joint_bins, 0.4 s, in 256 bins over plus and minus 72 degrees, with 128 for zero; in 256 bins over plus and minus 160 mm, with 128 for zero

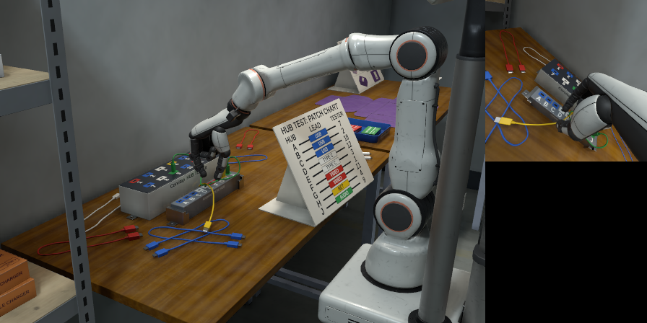R joints 0 -5 117 -3 37 -21, 594 28 1000, -1 -2 -100, 99 11 -1, 10, tips 21 44 177, 22 89 178, 9 62 105, -14 57 94, -31 55 84. Torso joints 436. Base. Camera -219 1150 1560, 50 -79 -36, -84 -54 1

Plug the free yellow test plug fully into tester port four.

115 130 139 128 117 137 19 128 128 128 128 128 128 128 128 128 128 128 128 128 128 128 128 128 128 128
